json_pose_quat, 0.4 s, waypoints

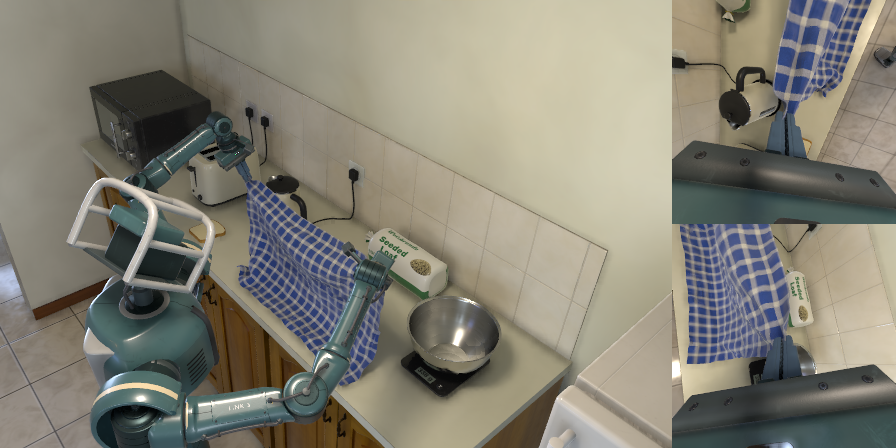R 548 209 353, 19 76 -62, 56 43 71, 2. L 194 695 362, 31 15 -94, -76 -55 -34, 2. Camera 351 -957 1321, 6 82 -57, 100 -6 2
{"right": {"position": [0.548, 0.209, 0.353], "rotation": [0.045, -0.309, -0.844, -0.435], "gripper": 0.002}, "left": {"position": [0.194, 0.695, 0.362], "rotation": [0.139, -0.874, 0.452, -0.106], "gripper": 0.002}}

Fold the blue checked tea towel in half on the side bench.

{"right": {"position": [0.548, 0.209, 0.352], "rotation": [0.041, -0.311, -0.841, -0.440], "gripper": 0.000}, "left": {"position": [0.194, 0.696, 0.361], "rotation": [0.140, -0.875, 0.452, -0.105], "gripper": 0.000}}
